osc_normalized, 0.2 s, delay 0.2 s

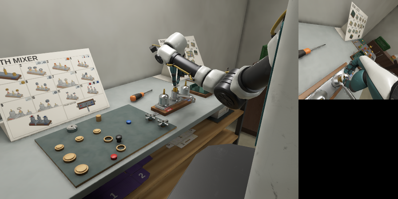R 468 -646 125, -1 -2 -100, 22 -97 2, 17, tips 14 30 124, 24 61 126, 6 65 125, -10 41 61, -22 40 55. Base. Camera 79 219 434, 48 -78 -39, -85 -53 2

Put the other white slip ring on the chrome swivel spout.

[0.005, 0.000, -0.062, 0.000, 0.000, 0.000, 0.94, 0.000, 0.000, 0.000, 0.000, 0.000, 0.000, 0.000, 0.000, 0.000, 0.000, 0.000, 0.000, 0.000, 0.000, 0.000, 0.000, 0.000, 0.000]
